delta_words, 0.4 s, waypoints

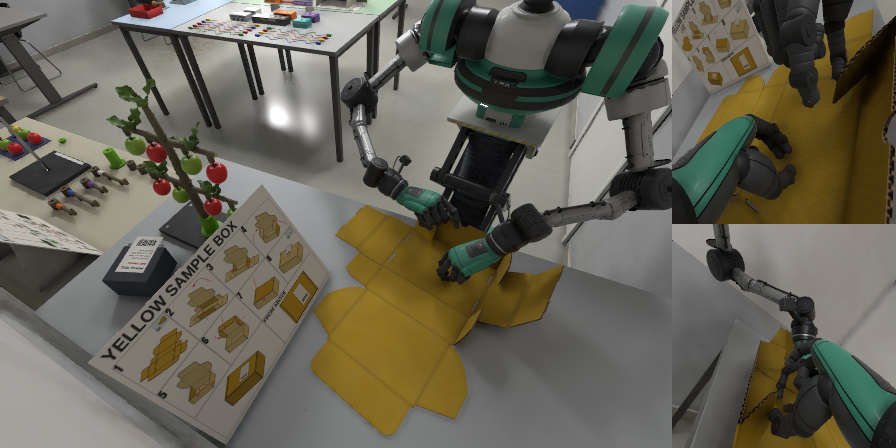R 235 636 535, 47 79 -39, 61 -61 -51, 41, tips 11 11 119, 15 88 122, 6 44 74, -10 40 66, -22 39 60. L 258 701 431, -2 100 0, 99 3 10, 15, tips 16 -35 121, 23 -65 123, 6 -66 124, -10 -41 64, -21 -39 58. Base. Camera 1497, -5 75 66, 100 6 0

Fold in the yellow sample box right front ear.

R left 60 tipaway 4 cw 7 tipleft 4 close 16t506509487i501485486m500500500l500500500 L right 5 down 17 tipaway 1 tipright 1 open 14t498510502i500495501m500497501r500500499l500500500 B500500500
